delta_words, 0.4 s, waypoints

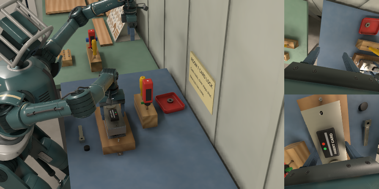R -156 1001 1343, 0 100 1, -97 0 -23, 78. L -77 810 1775, 0 100 -1, 20 -1 -98, 74. Base. Camera 1932, -1 55 83, 100 2 0

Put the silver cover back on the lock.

R left 1 down 6 close 10 L right 0 B500500500
